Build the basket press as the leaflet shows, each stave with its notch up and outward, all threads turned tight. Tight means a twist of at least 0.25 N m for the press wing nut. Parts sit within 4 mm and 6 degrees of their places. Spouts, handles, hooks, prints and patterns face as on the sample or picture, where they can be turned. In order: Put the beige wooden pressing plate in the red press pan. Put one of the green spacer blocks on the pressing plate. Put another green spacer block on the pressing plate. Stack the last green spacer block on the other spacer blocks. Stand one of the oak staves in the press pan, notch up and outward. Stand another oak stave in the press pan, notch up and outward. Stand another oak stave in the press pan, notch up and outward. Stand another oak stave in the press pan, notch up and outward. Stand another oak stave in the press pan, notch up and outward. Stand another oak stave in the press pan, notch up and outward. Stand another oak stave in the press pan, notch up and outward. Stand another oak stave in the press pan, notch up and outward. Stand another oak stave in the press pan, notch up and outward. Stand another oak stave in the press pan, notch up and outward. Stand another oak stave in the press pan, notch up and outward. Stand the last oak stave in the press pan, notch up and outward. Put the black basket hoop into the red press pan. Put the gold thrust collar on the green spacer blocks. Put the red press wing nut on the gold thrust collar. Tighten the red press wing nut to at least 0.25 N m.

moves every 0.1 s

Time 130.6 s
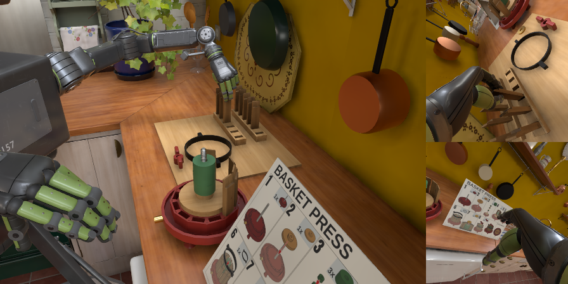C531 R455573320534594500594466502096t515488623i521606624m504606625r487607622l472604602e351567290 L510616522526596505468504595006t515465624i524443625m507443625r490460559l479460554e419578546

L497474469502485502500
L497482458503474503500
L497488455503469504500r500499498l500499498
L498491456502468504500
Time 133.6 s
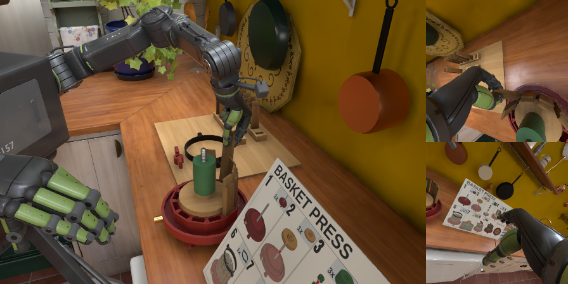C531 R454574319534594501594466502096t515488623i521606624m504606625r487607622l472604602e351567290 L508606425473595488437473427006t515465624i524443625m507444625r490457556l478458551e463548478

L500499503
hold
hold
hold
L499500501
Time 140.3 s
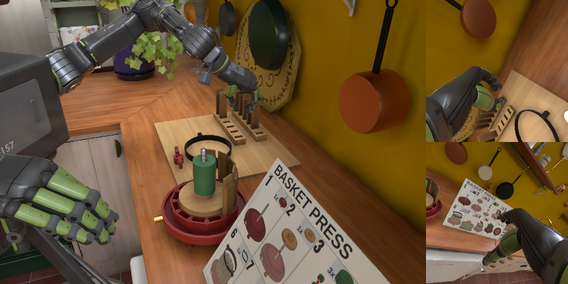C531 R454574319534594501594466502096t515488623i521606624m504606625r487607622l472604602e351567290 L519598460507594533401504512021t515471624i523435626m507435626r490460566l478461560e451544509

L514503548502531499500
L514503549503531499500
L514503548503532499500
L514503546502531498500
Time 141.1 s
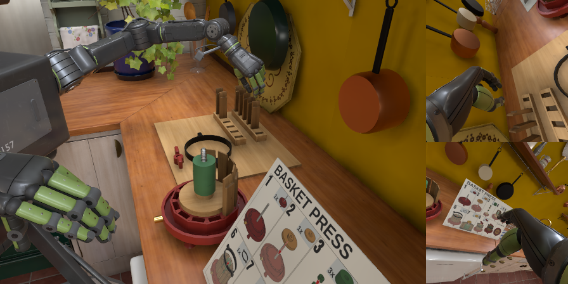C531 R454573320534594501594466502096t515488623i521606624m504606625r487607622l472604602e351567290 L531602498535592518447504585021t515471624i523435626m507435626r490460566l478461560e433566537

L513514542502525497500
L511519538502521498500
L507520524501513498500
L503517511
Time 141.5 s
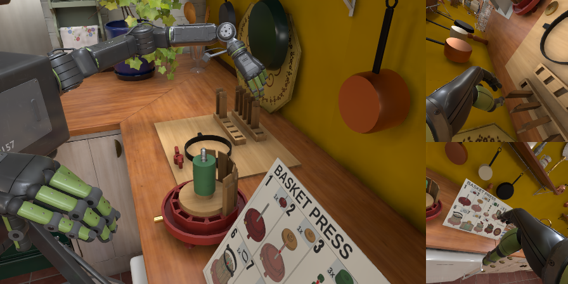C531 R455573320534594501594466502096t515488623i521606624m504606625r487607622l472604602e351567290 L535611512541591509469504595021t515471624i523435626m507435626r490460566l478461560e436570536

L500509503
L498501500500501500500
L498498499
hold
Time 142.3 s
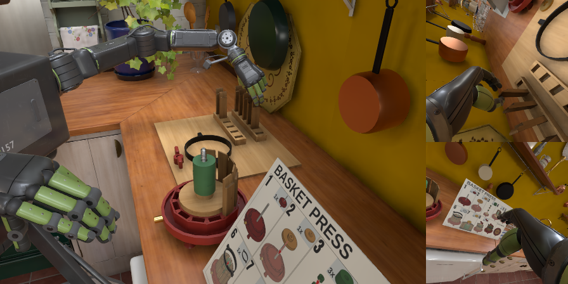C531 R454573320534594501594466502096t515488623i521606624m504606625r487607622l472604602e351567290 L535617512541591509470504595021t515471624i523435626m507435626r490460566l478461560e437572536

L498521500
L499517500
L499511500
L499505499
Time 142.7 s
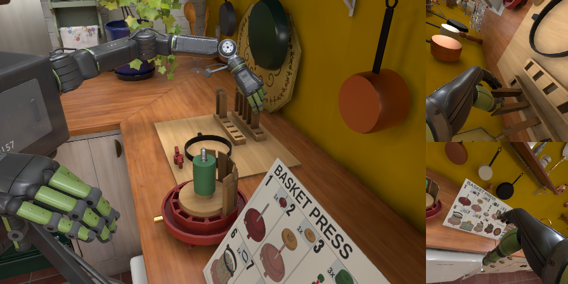C531 R454573320534594501594466502096t515488623i521606624m504606625r487607622l472604602e351567290 L535624512541591509471503596021t515471624i523435626m507435626r490460566l478461560e437574536

hold
hold
hold
hold
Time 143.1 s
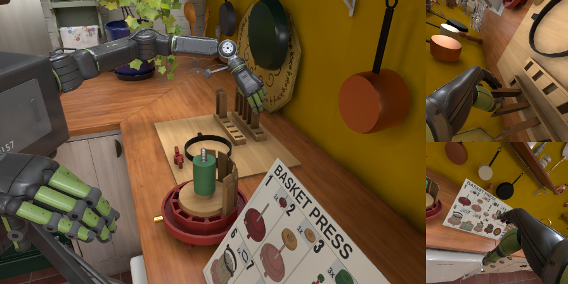C531 R454573320534594501594466502096t515488623i521606624m504606625r487607622l472604602e351567290 L535625512541591509471503596021t515471624i523435626m507435626r490460566l478461560e437574536

L498498499
L498498498
hold
hold
Lt500498500i500504500m500503500
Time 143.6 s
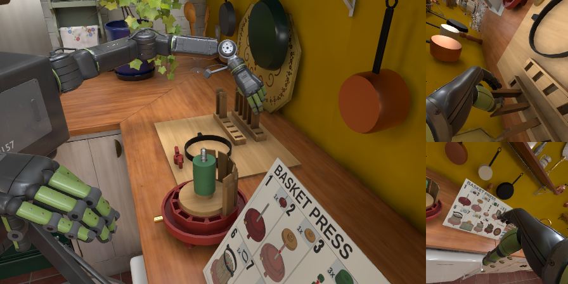C531 R454573320534594501594466502096t515488623i521606624m504606625r487607622l472604602e351567290 L535624512541591509471503596021t515471624i523435626m507435626r490460566l478461560e437574536

Lt500495500i500507500m500506500
Li500507500m500506500
Lt500495500i500507499m500506499
Lt500496500i500507499m500506499
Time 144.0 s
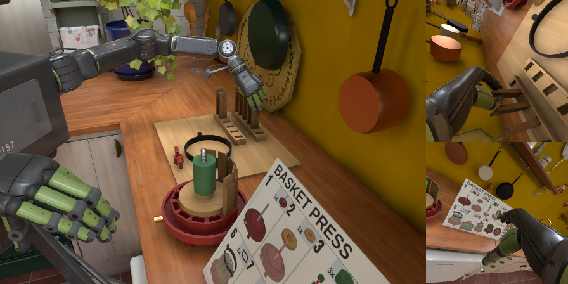C531 R454573320534594501594466502096t515488623i521606624m504606625r487607622l472604602e351567290 L535624511541591509471503596010t515467625i524442626m507442626r490460566l478461560e437574536

Lt499500500i500502500m500503500
Lt500492498i499504499m499502499r500500499
Lt501484494i498506497m499505497r500500497l501500497
Lt502477491i498510495m499508495
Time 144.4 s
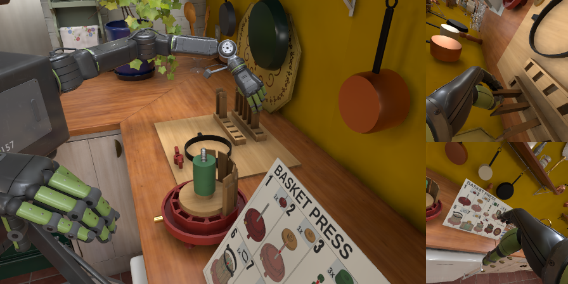C531 R454573320534594501594466502096t515488623i521606624m504606625r487607622l472604602e351567290 L535624511541591509471503596008t515466625i523444626m506443625r490460565l479461559e437574536

Lt502479492r500500497
Li498512496m500510496r500500497l501500497
L499492499
L499484499r500500497
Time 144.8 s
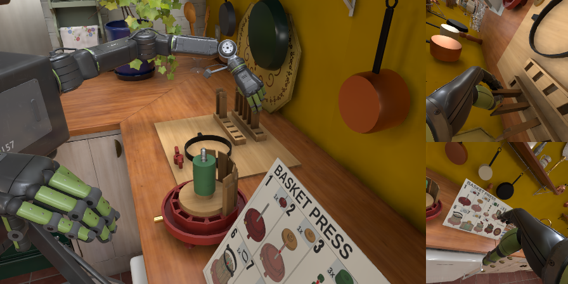C531 R454573320534594501594466502096t515488623i521606624m504606625r487607622l472604602e351567290 L535624511541591509471503596006t515465624i524444626m507443625r490460561l479461555e437574536

L498474495r500500497l500500498
L496467488
L493465471501500501500e502486497
L489466452502500502500t503480493m498510495r500499498l500499498e505483494
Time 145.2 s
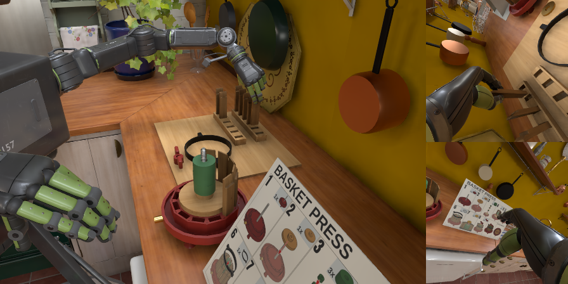C531 R454573320534594500594466502096t515488623i521606624m504606625r487607622l472604602e351567290 L534612506541591510471503596006t515465624i524444626m507443626r490460558l479461553e437570536

L487468440503500502500e507483491
L487472435503499502500e512482486
L487475435503499503500r499499499l500499499e516479480
L487475435503499503500e518476475
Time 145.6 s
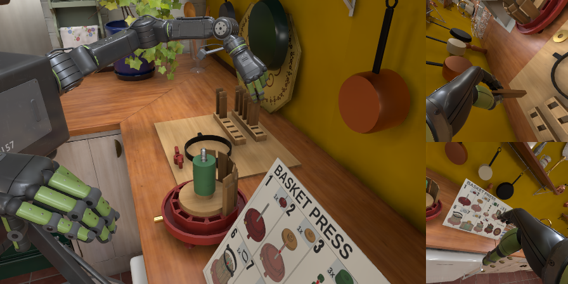C531 R454573320534594501594466502096t515488623i521606624m504606625r487607622l472604602e351567290 L530600479537592514470497595006t515465624i524444626m506444625r490459557l479459551e442562530

L486475435503499503500e519474470
L486475435503499503500r500498499l500499500e520473464
L486476436503499503500e519473459
L486476436503499503500e517473454
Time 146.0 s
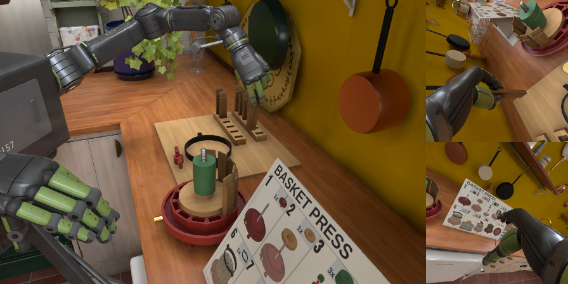C531 R454574320534594501594466502096t515488623i521606624m504606625r487607622l472604602e351567290 L526591455533592519469491595006t515465624i524444626m506444625r490458556l478458551e450550516

L485476436503499503500e515474450
L484477436503499503500e512476446
L484477436503500503500e509478442
L484478437504500503500e506482438
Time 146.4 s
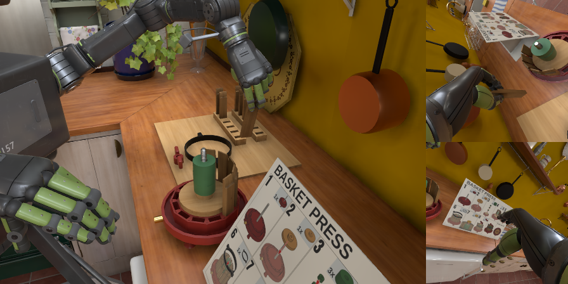C531 R454574319534594501594466502096t515488623i521606624m504606625r487607622l472604602e351567290 L521580423528593525468484594006t515465624i524444626m506444625r490457556l478458551e456540493

L482478437504499503500e502485435
L481480437503499503500e497490432
L479482437503499502500e492495430
L477486438504500502500e487501426
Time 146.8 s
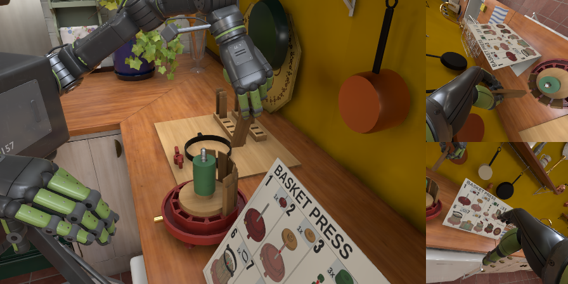C531 R454574319534594501594466502096t515488623i521606624m504606625r487607622l472604602e351567290 L514572395523592531468478592006t515465624i524444626m506444625r490457556l478458551e456535465

L476503444504500503500e487508435
L477527454504499503500e493517451
L484548472503499502500e505524477
L491559491502500501500e513524499
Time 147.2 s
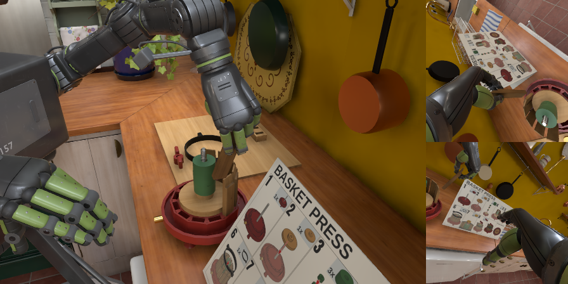C531 R454574319534594501594466502096t515488623i521606624m504606625r487607622l472604602e351566290 L505581374519591537468470590006t515465624i524444626m506444625r490457556l478458551e454541444

L496557504e515519510
L497549509e513515511
L497535508e509512508
L497523506e506509505
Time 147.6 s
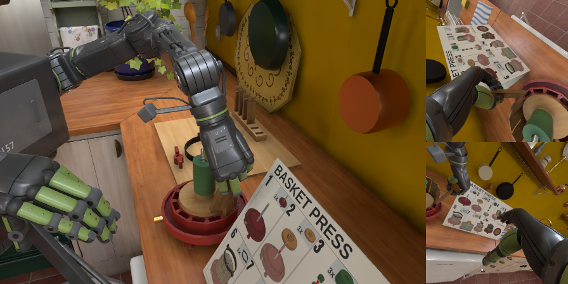C531 R454574320534594501594466502096t515488623i521606624m504606625r487607622l472604602e351567290 L505603376518591537468470590006t515465624i524444626m506444625r490457556l478458551e459547450

L499512503e503505501
L499504502
hold
hold
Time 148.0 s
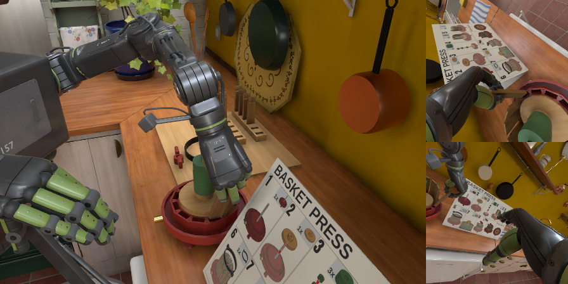C531 R454574319534594501594466502096t515488623i521606624m504606625r487607622l472604602e351566290 L504607376518591537469470590006t515465624i524444626m506444625r490457556l478458551e460548451

hold
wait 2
L500499503
hold
hold
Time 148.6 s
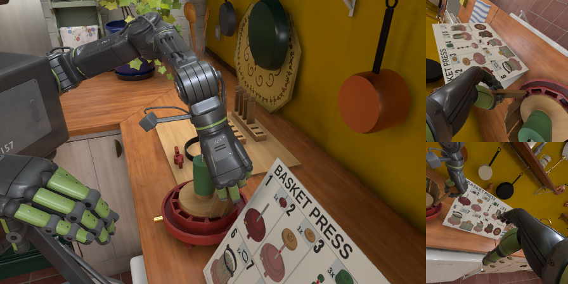C531 R454574319534594501594466502096t515488623i521606624m504606625r487607622l472604602e351566290 L504606377519591537468470590006t515465624i524444626m506444625r490457556l478458551e460548451

hold
L499499502
L498500504500499501500
L498502505499499501500
L498503506
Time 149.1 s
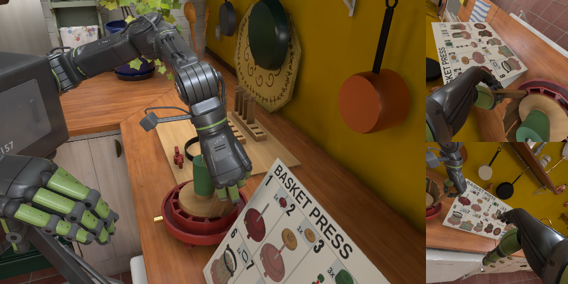C531 R454574319534594501594466502096t515488623i521606624m504606625r487607622l472604602e351566290 L504607378517591537468470590006t515465624i524444626m506444625r490457556l478458551e461548452

L498503506499500501500
L498502505
L499502503
L500501502500500499500
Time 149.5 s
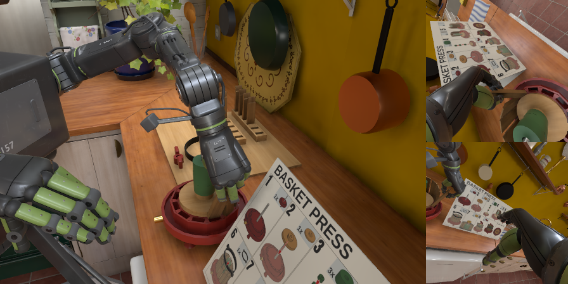C531 R454574319534594501594466502096t515488623i521606624m504606625r487607622l472604602e351566290 L504609379517592536468470590006t515465624i524444626m506444625r490457556l478458551e461549454

L500500501501501497500
L498500501501502495500
L495500500501502494500
L493500500501502494500t502480493i497512495m500509496
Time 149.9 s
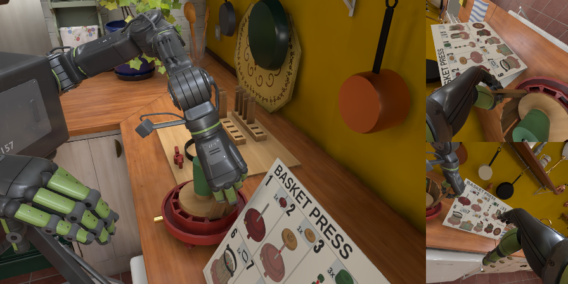C531 R454574319534594501594466502096t515488623i521606624m504606625r487607622l472604602e351566290 L503609379524590537468471590006t515465624i524444626m506444625r490457556l478458551e461547454

L492500500502502494500
L493499500502502495500
L496499498500501497500
L498499498498500498500
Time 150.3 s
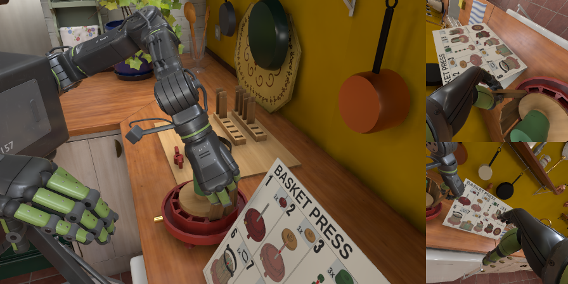C531 R454574319534594501594466502096t515488623i521606624m504606625r487607622l472604602e351566290 L501609377530587538468472591006t515466624i523444626m506444625r490457556l478458551e460545453

L498499502496500498500
L498498506494500498500
L497498508494500498500
L497498508494500498500e500494513
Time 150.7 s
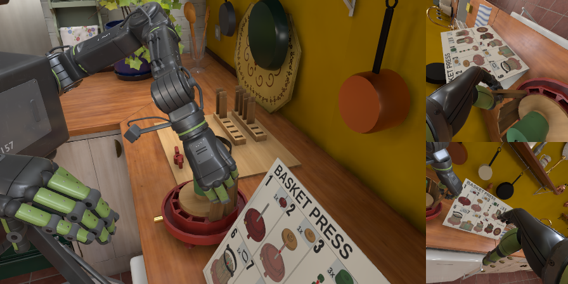C531 R454574319534594501594466502096t515488623i521606624m504606625r487607622l472604602e351566290 L501609379533589531468480592006t515466624i523444626m507444626r490457556l478458551e460543458

L497499507493500498500e500495513
L497499507493500498500e501497514
L497499508494500499500e501497514
L497499508494500499500
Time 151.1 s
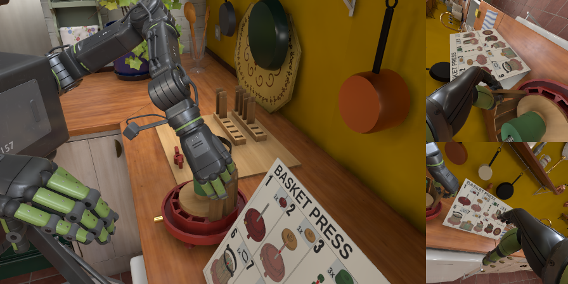C531 R454573319534594501594466502096t515488623i521606624m504606625r487607622l472604602e351567290 L500610381536591523467489594006t515466624i523444626m507444626r490457556l478458551e460541464

L497500508494500498500
L497501507495500498500
L497501507495500499500
L497501507495500499500
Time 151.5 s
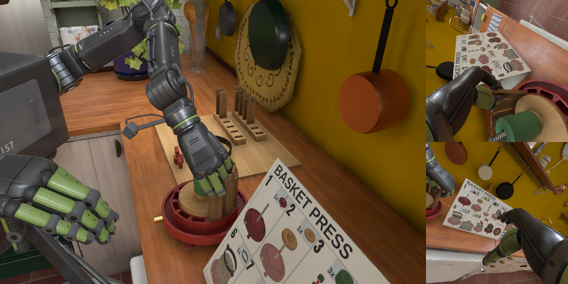C531 R454574319534594501594466502096t515488623i521606624m504606625r487607622l472604602e351567290 L499610383538591516467498594006t515466624i523444626m507444625r490457556l478458551e460540470

L497501508495500498500
L497502506496500499500
L498503505
L498505504499500500500
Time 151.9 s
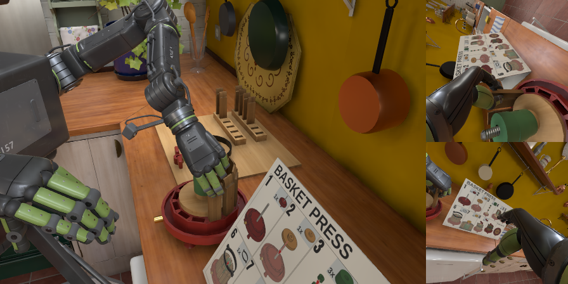C531 R454574319534594501594466502096t515488623i521606624m504606625r487607622l472604602e351567290 L498612385540591512467502594006t515466624i523444626m506444625r490457556l478458551e460541474

L499505503499500499500
L499505502
L499504501
L499505501
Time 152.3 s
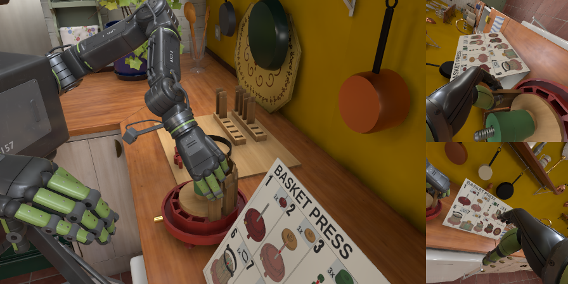C531 R454574319534594501594466502096t515488623i521606624m504606625r487607622l472604602e351567290 L498614385540591511467503594006t515466624i523444626m506444625r490457556l478458551e461543474

L500504502
L499502502
L499500502
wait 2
Lt502485495i499508497m499506497
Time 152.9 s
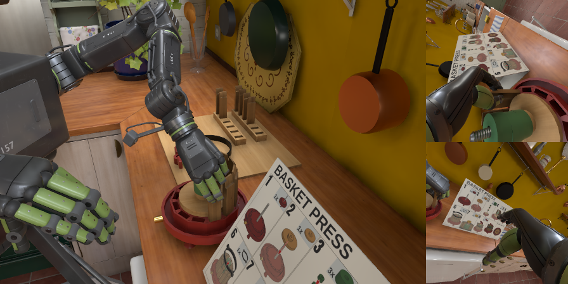C531 R454574319534594501594466502096t515488623i521606624m504606625r487607622l472604602e351567290 L498615385540591511467503594007t515466624i523444626m506444625r490457556l478458551e461543474

Lt500496499i500502499m500502499
Lt500501500i500499500m500499500
Lt500503500i499497500m500497500
Lt500505500i500494500m500494500
Lt500507500i500492500m500492500r500501502l500500503
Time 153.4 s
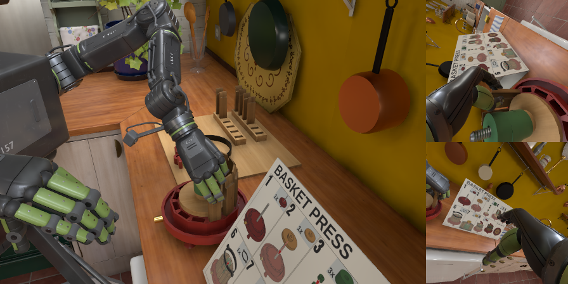C531 R454574319534594501594466502096t515488623i521606624m504606625r487607622l472604602e351567290 L498615385540591511467503594016t515470625i523439626m506439626r490457556l478458551e461543474

Lt500503500i501494500m500494500r500502506l500501504
Lm500498500r500502504l501502506
Lt500498500r500501506l501502503
Lr500501505l500501502
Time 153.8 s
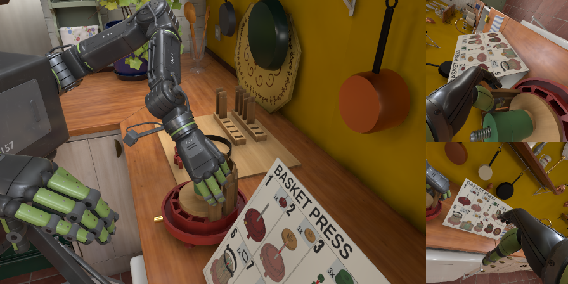C531 R454574319534594501594466502096t515488623i521606624m504606625r487607622l472604602e351567290 L498615385540591511467503594022t515472625i524435626m506435626r490459561l478460556e461543474

L499497501i500501500l500500502e498497498
L499489501r500500502e496493499
L500478502r500500501e494489503
L501464506l501500501e492484508
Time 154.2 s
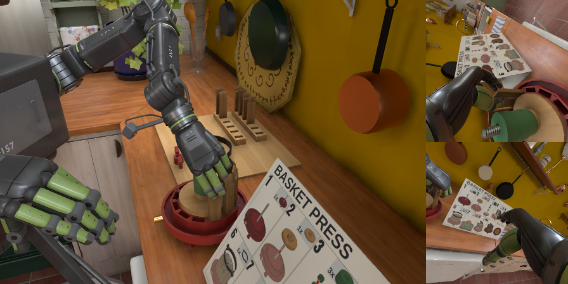C531 R454574319534594501594466502096t515488623i521606624m504606625r487607622l472604602e351567290 L498609386540591511467503594021t515471625i524435626m506435626r490460566l478460558e460541474

L503457514e491484517
L508459531e491488533
L513468549l500501501e491496547
L517480560500501500500e491504554
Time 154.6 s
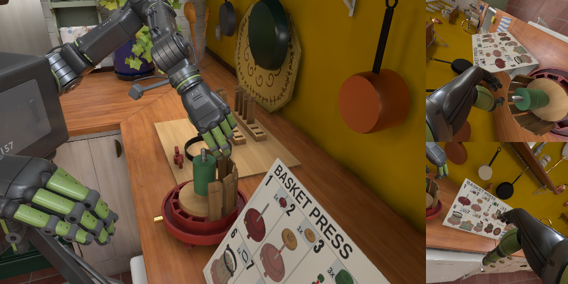C531 R454574319534594501594466502096t515488623i521606624m504606625r487607622l472604602e351567290 L501595397540591511467503594021t515471625i524435626m506435626r490460566l479460559e455535488

L518491564e491512555
L518499564e490518553
L518503563e488522550
L518506563e485525547
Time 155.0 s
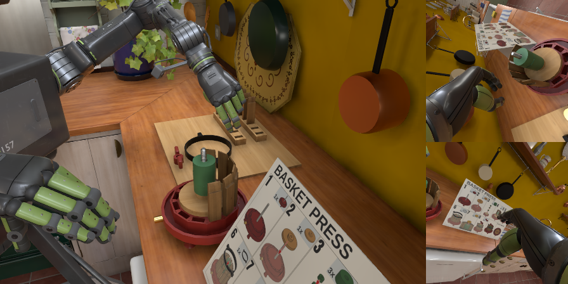C531 R454574319534594501594466502096t515488623i521606624m504606625r487607622l472604602e351567290 L509594428540591510468504595021t515471625i524435626m506435626r490460566l479461560e449543511

L517508563500501499500e483527543
L517509563e482528539
L518509563e482527534
L518510563e482526529
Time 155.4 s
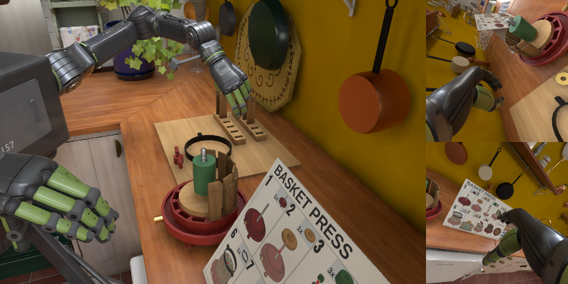C531 R454573320534594501594466502096t515488623i521606624m504606625r487607622l472604602e351567290 L515598455541591509469504595021t515471625i524435626m506435626r490460566l479461560e441555529

L518509563e482523524
L518509563
L517508563501501500500
L517509562
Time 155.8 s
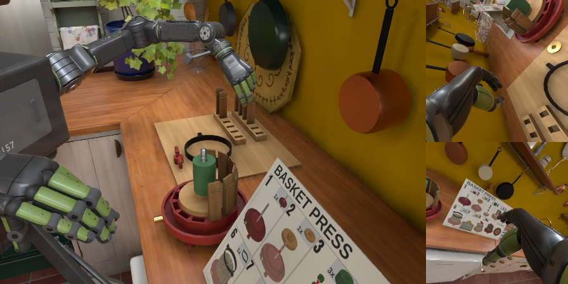C531 R454574320534594501594466502096t515488623i521606624m504606625r487607622l472604602e351567290 L521602479541591509470504595021t515471625i524435626m506435626r490460566l479461560e433565537

L517509562
L517509562
L517509561501501499500e501503500
L515510555e504499497
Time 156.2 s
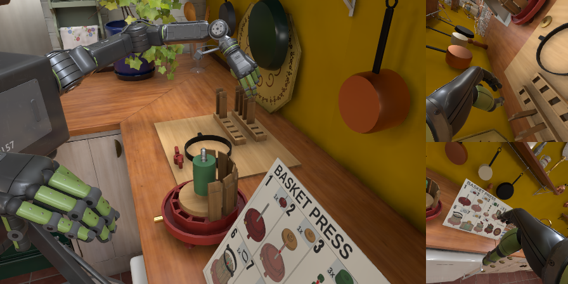C531 R454573320534594501594466502096t515488623i521606624m504606625r487607622l472604602e351567290 L529607509541591508471504596021t515471625i524435626m506435626r490460566l479461560e431569539

L513510546
L508512532
L504511518
L501506507
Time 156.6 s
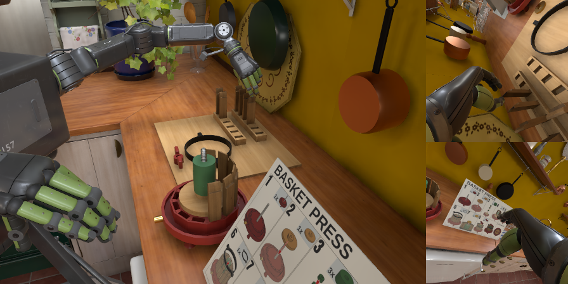C531 R455573320534594501594466502096t515488623i521606624m504606625r487607622l472604602e351567290 L532612522541591509471504596021t515471625i524435626m506435626r490460566l479461560e434569538

hold
hold
hold
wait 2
L499499498
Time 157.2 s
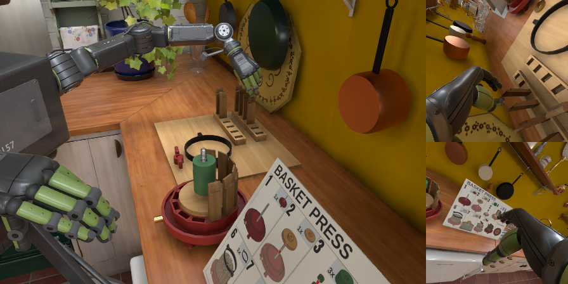C531 R454573320534594501594466502096t515488623i521606624m504606625r487607622l472604602e351567290 L532612522541591509471504596021t515471625i524435626m506435626r490460566l479461560e434569538

hold
hold
L498500499
L499506499
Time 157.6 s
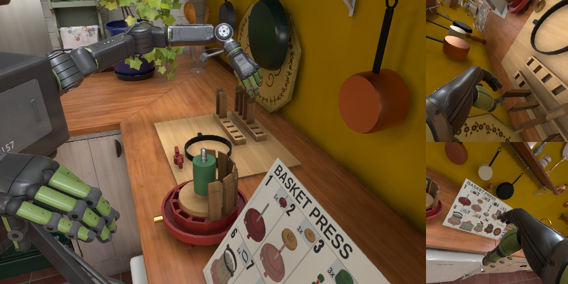C531 R454573320534594501594466502096t515488623i521606624m504606625r487607622l472604602e351567290 L532613521541591509471504596021t515471625i524435626m506435626r490460566l479461560e434569538

L500513499
L500519499500501500500
L499521499
L499518500
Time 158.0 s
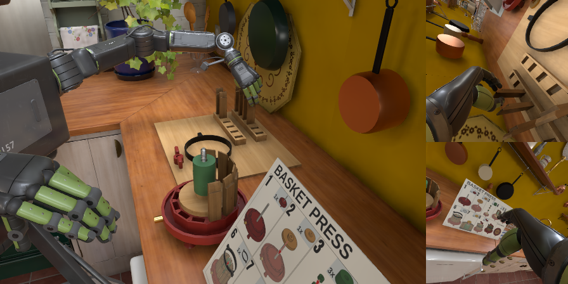C531 R454573320534594501594466502096t515488623i521606624m504606625r487607622l472604602e351567290 L532622521541591509472504596021t515471625i524435626m506435626r490460566l479461560e435571537

L498512500
L498506500
hold
L499498499500501499500
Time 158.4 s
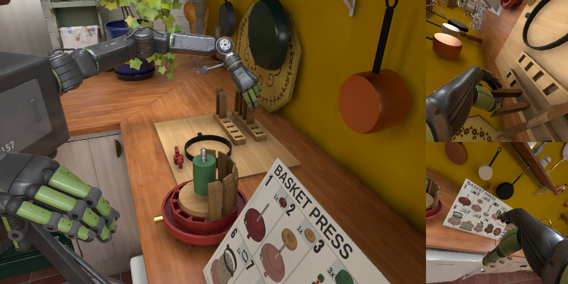C531 R454573320534594501594466502096t515488623i521606624m504606625r487607622l472604602e351567290 L532625521541591509472504596021t515471625i524435626m506435626r490460566l479461560e435573537

L499498499
L499499500500500500500
hold
hold
L498498499t500494500i500506500m500506500
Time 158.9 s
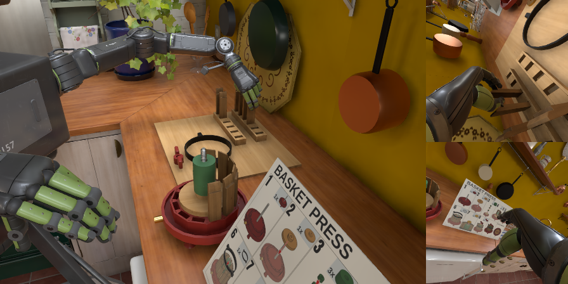C531 R454573320534594501594466502096t515488623i521606624m504606625r487607622l472604602e351567290 L532625521542591508472504596021t515471625i524435626m506435626r490460566l479461560e435573537

hold
Lt500494500i500507500m500506500
Lt500494500i500507500m500506500
Lt500499499i500502499m500503499
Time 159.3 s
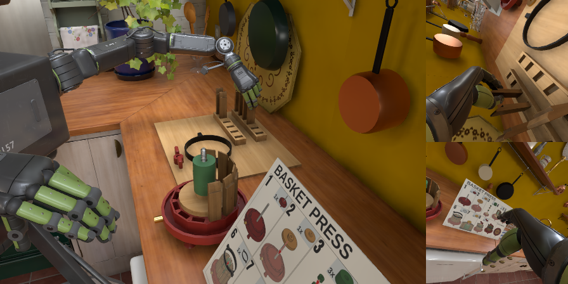C531 R454573320534594501594466502096t515488623i521606624m504606625r487607622l472604602e351567290 L532624521542591508472504596009t515466625i524442626m506442626r490460566l479461560e434573537

Lt501491497i499504498m500503498l500500499
L499499500t502483494i498507497m499506497r500500497l501500497
Lt503478491i498510496m499509495
Lt502479492r500500497l501499497
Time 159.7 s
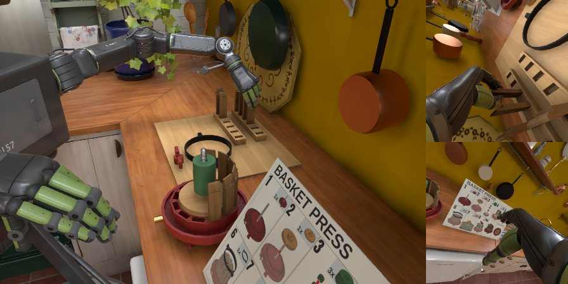C531 R454573320534594501594466502096t515488623i521606624m504606625r487607622l472604602e351567290 L532624521542591508472504596007t515464624i524443626m506442625r490460564l479461557e435573537

Li498511496r500500497l501499497
L499497500r500500497
L499490500r500500497l500500498
L498482498
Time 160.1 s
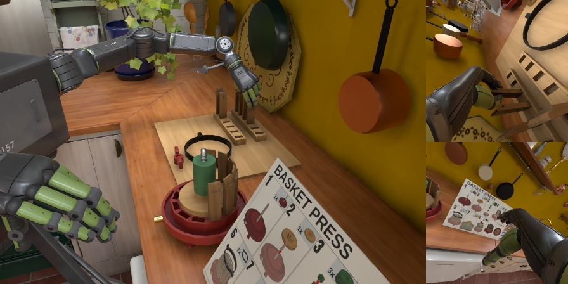C531 R454573320534594501594466502096t515488623i521606624m504606625r487607622l472604602e351567290 L532623521542591508472504596006t515464624i524443626m506443625r490460560l479460554e435572537

L494474492500501500500r500499497l500500498
L488469484500504500500
L478473469502512501500
L468480455503521502500r499499499l500499499
